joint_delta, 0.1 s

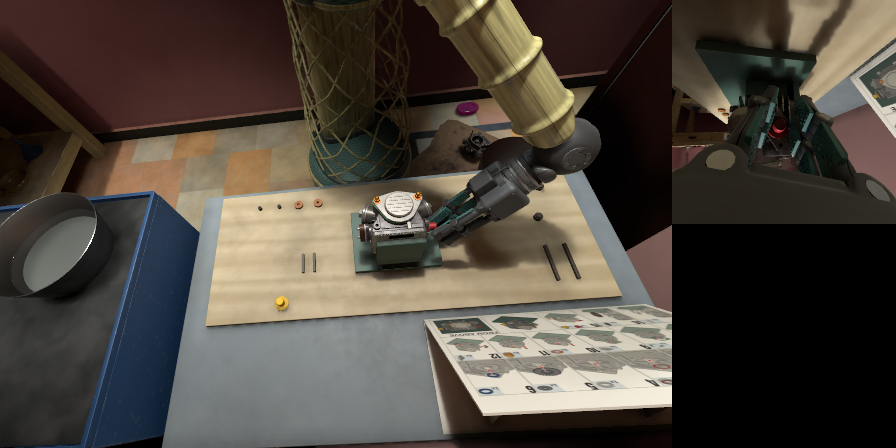R joints 104 2 33 69 104 86 -10, 865 -155 102, -5 -73 -68, 92 -30 26, 26. Torso joints 744. Camera 1079 -404 670, -48 9 -87, 36 93 -10

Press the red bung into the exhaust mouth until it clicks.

R499497502496503503499501
